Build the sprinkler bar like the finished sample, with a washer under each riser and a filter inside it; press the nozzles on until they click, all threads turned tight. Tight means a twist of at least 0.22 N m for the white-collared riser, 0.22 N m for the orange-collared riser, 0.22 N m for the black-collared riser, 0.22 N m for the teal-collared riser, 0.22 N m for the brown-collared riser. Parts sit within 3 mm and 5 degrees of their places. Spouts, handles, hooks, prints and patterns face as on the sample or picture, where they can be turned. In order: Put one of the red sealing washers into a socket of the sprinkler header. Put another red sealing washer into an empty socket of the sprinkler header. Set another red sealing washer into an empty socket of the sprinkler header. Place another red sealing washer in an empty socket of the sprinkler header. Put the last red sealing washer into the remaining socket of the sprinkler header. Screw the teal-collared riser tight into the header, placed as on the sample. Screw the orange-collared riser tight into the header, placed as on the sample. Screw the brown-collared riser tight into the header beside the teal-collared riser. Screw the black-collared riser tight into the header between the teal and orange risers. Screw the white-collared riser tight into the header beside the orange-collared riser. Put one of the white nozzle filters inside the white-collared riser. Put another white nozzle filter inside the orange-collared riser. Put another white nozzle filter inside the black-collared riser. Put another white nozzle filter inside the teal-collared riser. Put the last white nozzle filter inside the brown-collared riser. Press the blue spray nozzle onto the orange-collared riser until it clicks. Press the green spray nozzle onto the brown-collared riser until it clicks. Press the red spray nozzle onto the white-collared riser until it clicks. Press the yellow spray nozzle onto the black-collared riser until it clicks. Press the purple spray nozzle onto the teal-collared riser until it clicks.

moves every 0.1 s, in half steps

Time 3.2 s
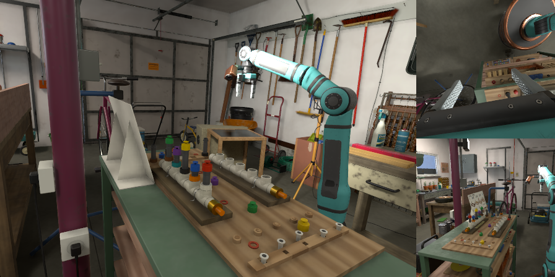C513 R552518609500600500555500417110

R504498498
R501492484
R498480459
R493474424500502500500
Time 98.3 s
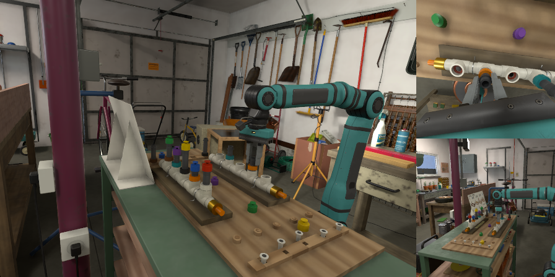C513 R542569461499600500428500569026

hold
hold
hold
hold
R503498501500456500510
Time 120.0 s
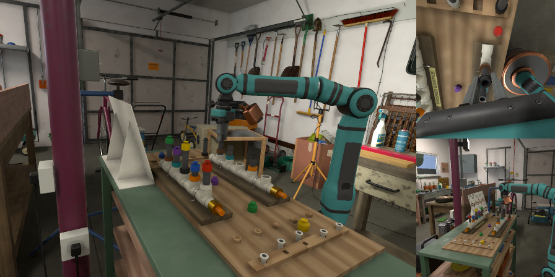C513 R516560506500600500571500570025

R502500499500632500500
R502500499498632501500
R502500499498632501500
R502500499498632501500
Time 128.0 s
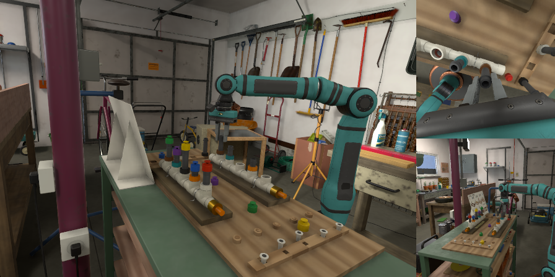C513 R515561506500600500412500547025

R503498496500630500500
R503498496500624500500
R504498498500586500500
hold
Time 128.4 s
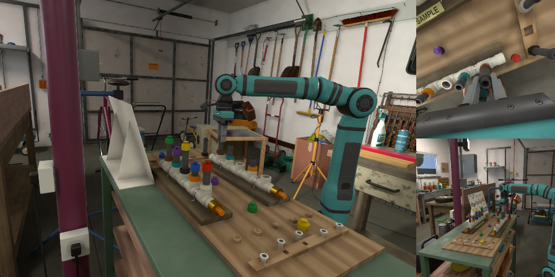C513 R516561506500600500469500595025

R504498498500512500500
hold
hold
R504498498500454500510
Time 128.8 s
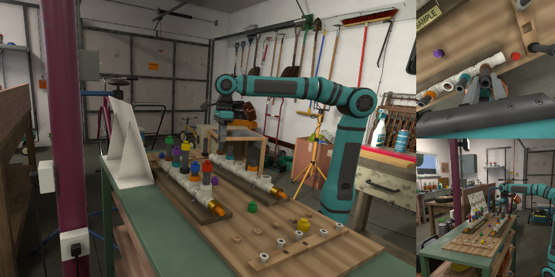C513 R516561506500600500470500596028

R502498499500410500500
R502496499500378500500
R502496499500370500500
R504496498500368500500
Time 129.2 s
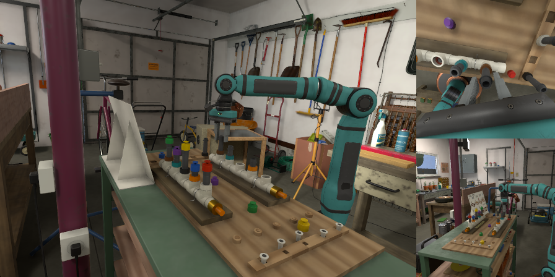C513 R515560506500600500414500551035

R504498500500370500500
R503498501500370500500
R503498501500370500500
R502498499501370502500
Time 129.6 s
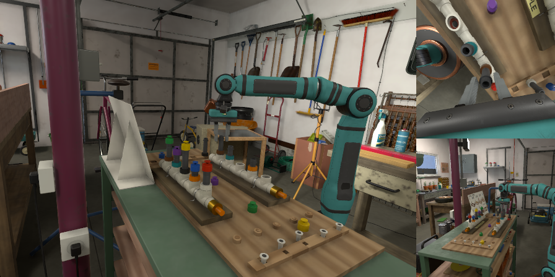C513 R516561506501600500404501472035

R502498499499370503500
R504496498498370501500
R503496501500370500500
R503498501500370500500
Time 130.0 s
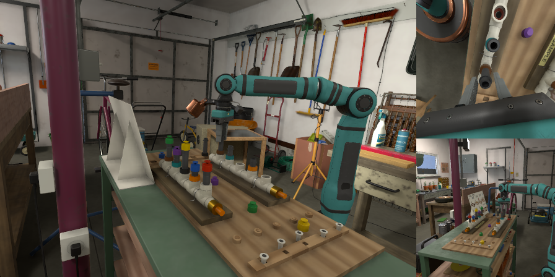C513 R515560506500600500454501411035

R503498501498370501500
R504498500498370501500
R504496498498370501500
R502498499500370500500
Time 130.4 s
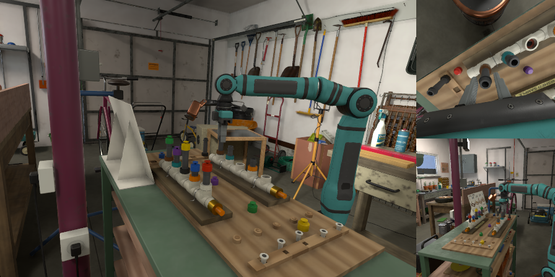C513 R516560506500600500533500406035

R502498499500370500500
R503498501500370500500
R503496501498370501500
R503496501500370500500
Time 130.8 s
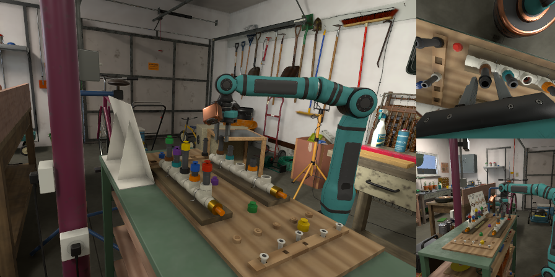C513 R516560506500600500592500460035

R502498499500370500500
R502498499500370500500
R502498499499376498500
R503498501499414498500
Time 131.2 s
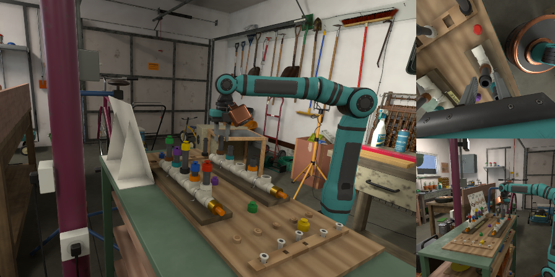C513 R516560506500600500593500537035

hold
hold
hold
hold
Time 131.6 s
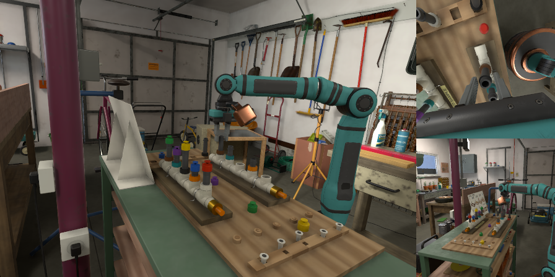C513 R516560506500600500589500546035

R504498498500546500485
R504498498500590500500
R502498499500622500500
R503498501501630502500
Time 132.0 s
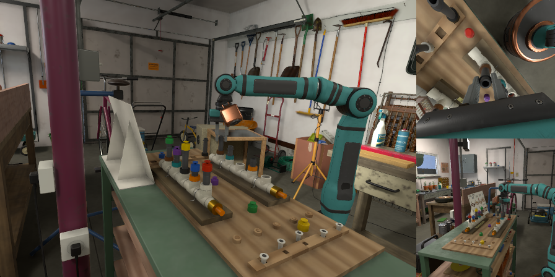C513 R515561506500600500600500494026

R504498500501632502492
R504498500501630502500
R504498500500630500500
R504498500500630500500
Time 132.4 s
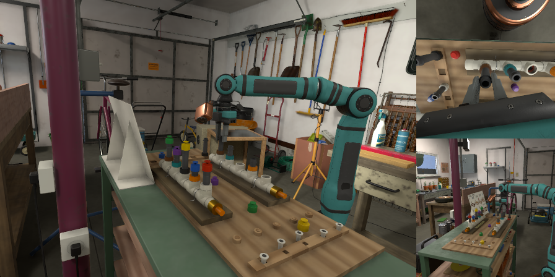C513 R515561506500600500564500423025

R504498500500630500500
R504498500500630500500
R504498498500630500500
R504498498500630500500
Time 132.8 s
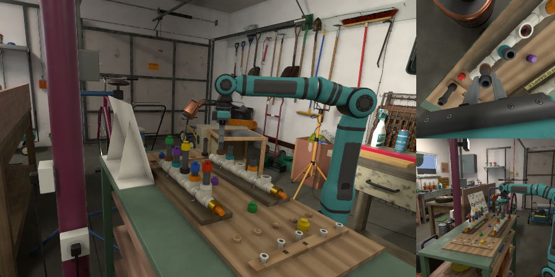C513 R515561506500600500487500401025

R504498498500630500500
R504498498500630500500
R504498498500630500500
R504498498500630500500
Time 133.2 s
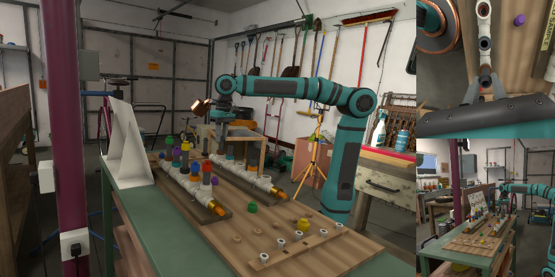C513 R515561506500600500419500441025

R504498498500630500500
R504498498500630500500
R504498498500630500500
R504498498500630500500
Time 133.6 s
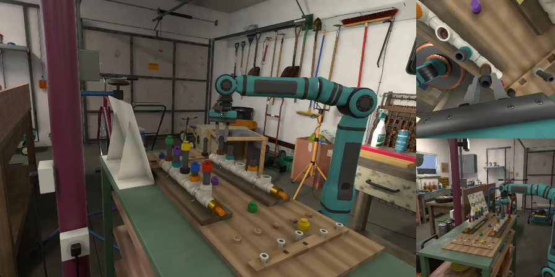C513 R515561506500600500402500518025

R504498498500630500500
R504498498500630500500
R503498496500630500500
R503498496500622500500
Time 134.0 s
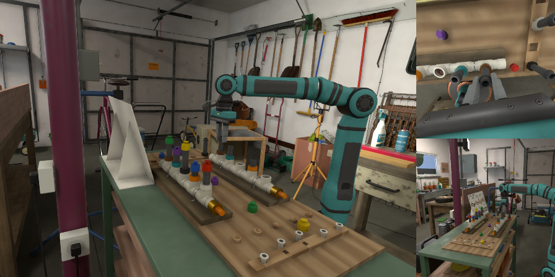C513 R516561506500600500446500584025

R504498498500586500500
hold
hold
hold
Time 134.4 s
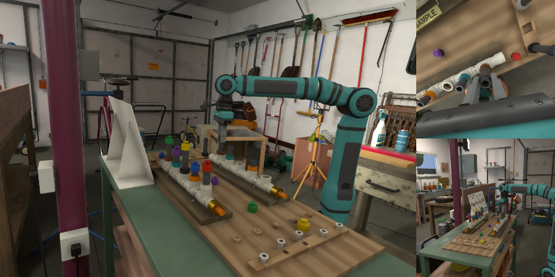C513 R516561506500600500471500596025

hold
R502498499500454500510
R502498499500410500500
R502498499500378500500
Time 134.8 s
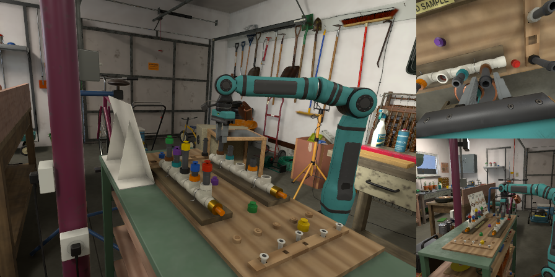C513 R515561506500600500441500581035

R504498498500370500500
R504496498500370500500
R504496498500370500500
R503496501500370500500
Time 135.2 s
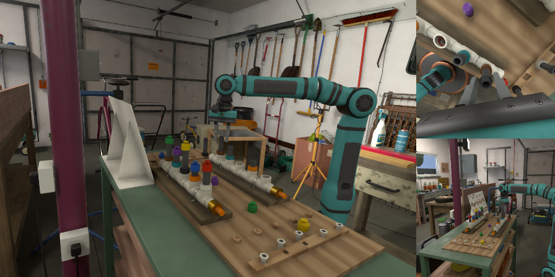C513 R516561506501600500401501513035

R503498501501370502500
R503498501501370502500
R504498498501370502500
R502498499500370500500
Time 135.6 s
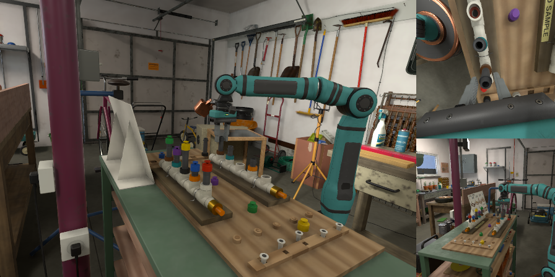C513 R516561506500600501423500437035

R502498499500370500500
R503498501498370501500
R504496500498370501500
R504496500498370501500
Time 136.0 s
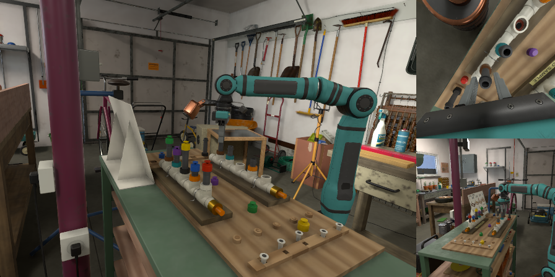C513 R516561506500600500493500400035

R502498499500370500500
R502498499500372500500
R503498501500372500500
R503498501500370500500
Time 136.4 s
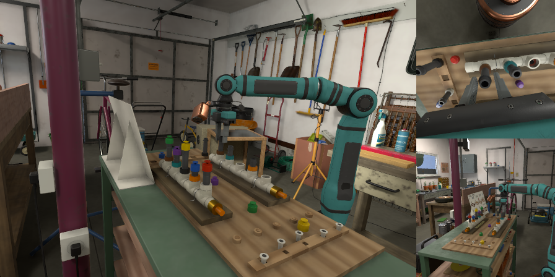C513 R516561506500600501567501426035

R503498501500370500500
R502498499499370498500
R502496499499370498500
R502496499499370498500
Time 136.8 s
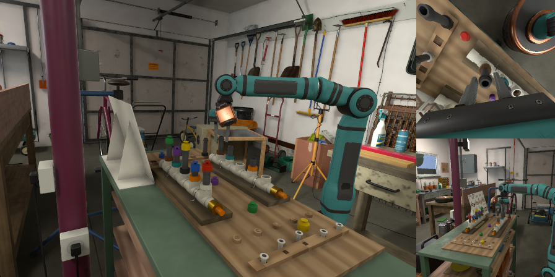C513 R515561506500600500600500499035

R503498501500378500500
R503498501500416500500
R503498501500458500500
hold
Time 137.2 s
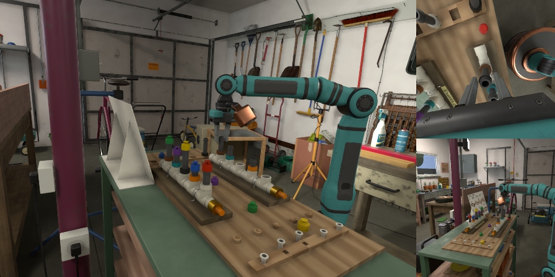C513 R515561506500600500589500545035

hold
hold
R504498498500546500465
R504500498500590500500
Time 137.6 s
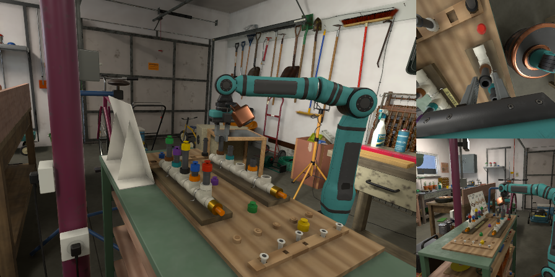C513 R516561506500600500592500539031

R502500499500622500500
R503502501500630500500
R504502500500632500500
R504504500500632500500
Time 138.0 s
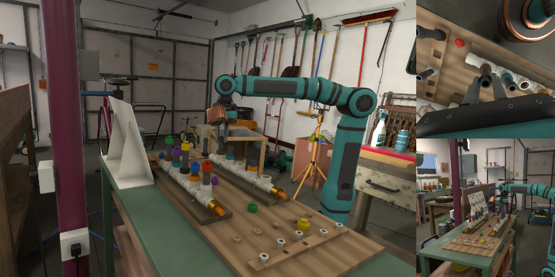C513 R515561506500600500589500454025

R504504500500630500500
R504506500500630500500
R504506500500630500500
R504506498500632500500
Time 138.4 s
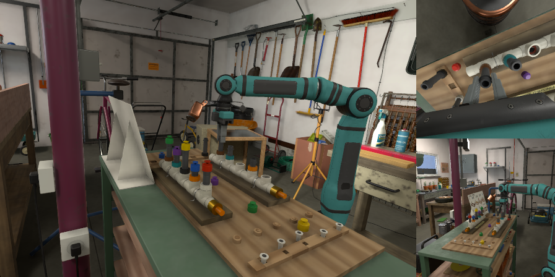C513 R515561506500600500527500404025

R504506498500630500500
R504506498500630500500
R504506498500630500500
R504506498500632500500
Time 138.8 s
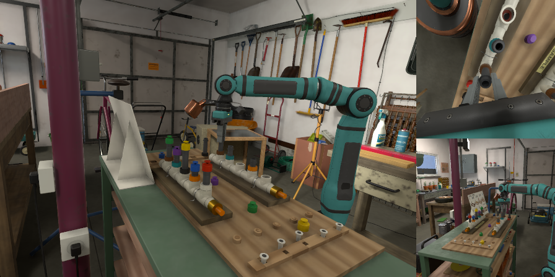C513 R515561506500600500449500414025

R504506498500632500500
R504506498500630500500
R504506498500630500500
R504506498500626500500
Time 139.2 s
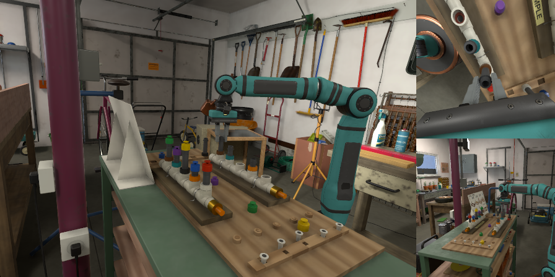C513 R515561506500600500402500479025

R504506498500604500500
R504506498500574500500
R503506496500540500500
hold
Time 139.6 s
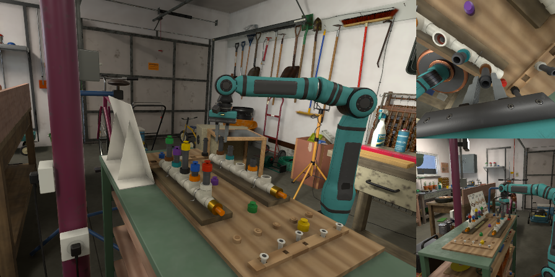C513 R515561506500600500402500521025

hold
hold
R504504498500512500500
R504504498500520500500
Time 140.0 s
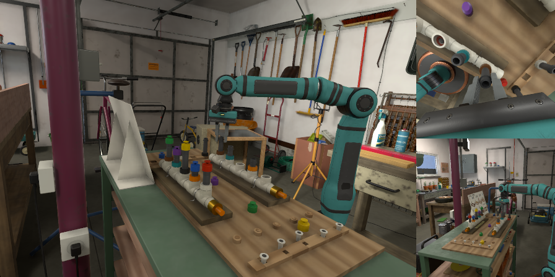C513 R515561506499600500403499523025

R504504498499520498500
hold
hold
hold
R502498499500500500500
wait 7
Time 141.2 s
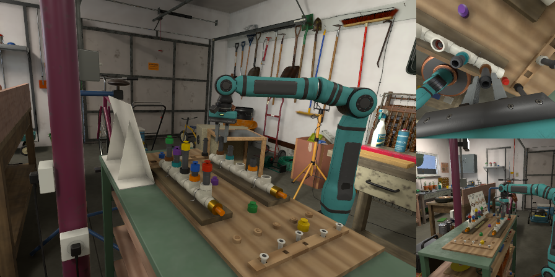C513 R515561506500600500405500530025

R503498501500500500517
hold
hold
hold
R504496498
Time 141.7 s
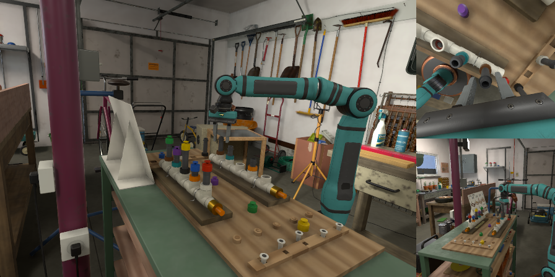C513 R515561506500600500405500530042

R504480498
R504456498
R499428507500480500500
R494406520500446500500
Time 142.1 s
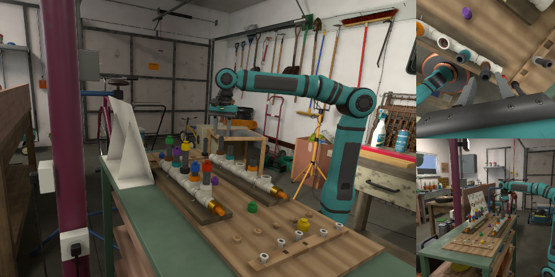C513 R515553507500600500403500524042

R485410543500416500500
R477432564500398500500
R471464580500390500500
R469488585500388500500
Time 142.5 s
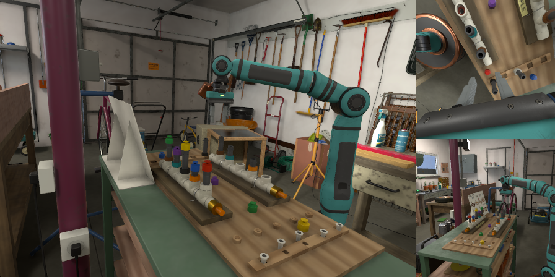C513 R510542518500600500408500462042

R469508585500388500500
R471520584500386500500
R470532583501384502500
R470542583501382502500
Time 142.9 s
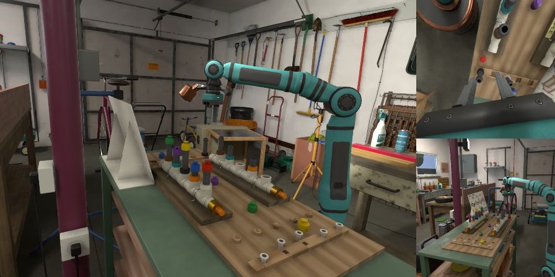C513 R504547533500600500455500411042

R474552576501386502500
R477564568500396500500
R483564552500414500500
R489556534500438500500
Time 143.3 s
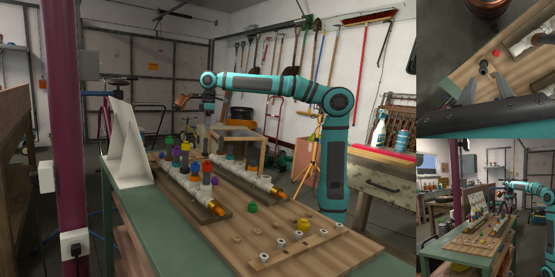C513 R500558545500600500515500401042

R496540515501462502500
R500524504501482502500
hold
R503502501
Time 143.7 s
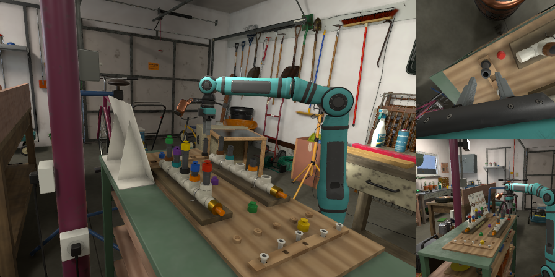C513 R499562546500600500527500404042

hold
hold
hold
R502516499
R502534499
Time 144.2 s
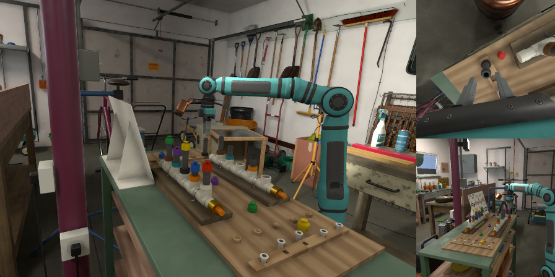C513 R499563546500600500527500404042

R502544499
R502540499
R504530498
R504520498
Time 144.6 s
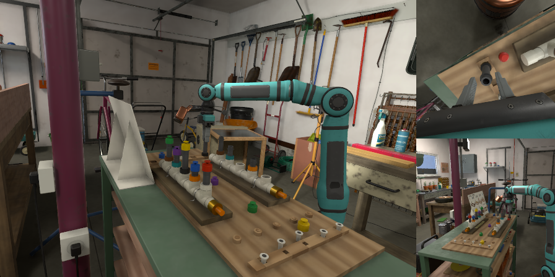C513 R499571546500600500527500404042

hold
R502502499
hold
hold
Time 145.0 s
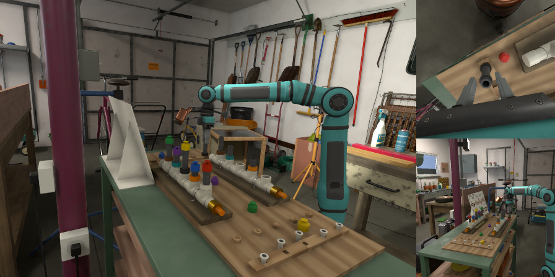C513 R499573546500600500527500404042

R503498501500500500460
R504498500500500500460
R504498500500500500460
hold
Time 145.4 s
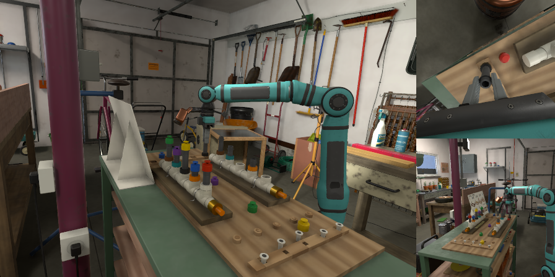C513 R499573546500600500527500404025

R502482499
R502458499
R505426496500486500500
R507398492500462500500
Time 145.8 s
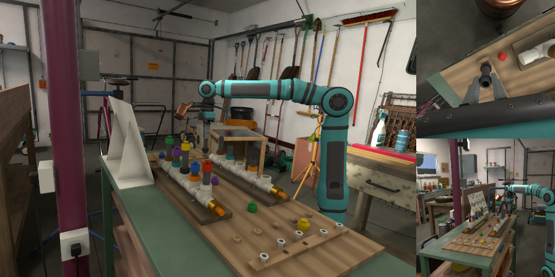C513 R499565546500600500532500405025

R511382481500438500500
R517378470500422500500
R524384453500410500500
R534396435500402500500
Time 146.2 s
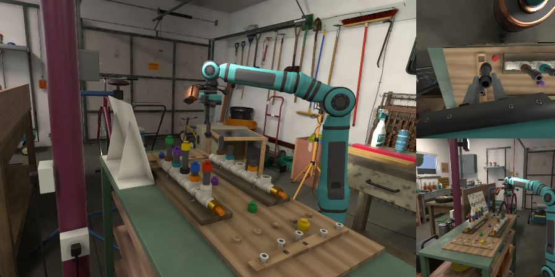C513 R502544540500600501573501432025

R541412419499394498500
R548430404499388498500
R553448396499384498500
R556464389499384498500
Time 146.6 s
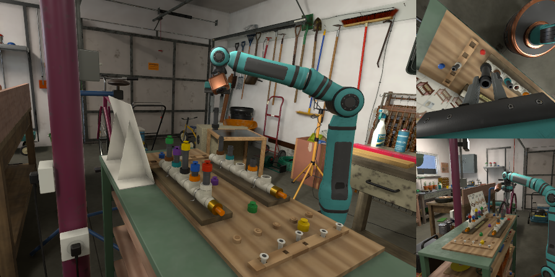C513 R510532523500600501600500495025

R557478387499382498500
R556494385499382498500
R558506384497384499500
R559516386497388499500
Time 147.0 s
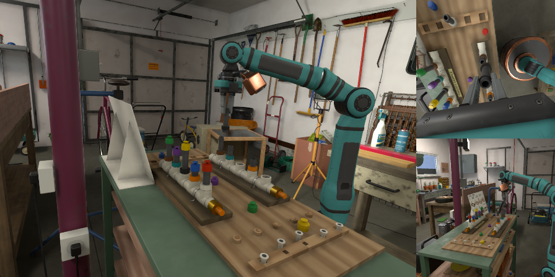C513 R520531502500600500578500563025

R557526387499392498500
R556538389500398500500
R552548398500408500500
R546556410499420498500
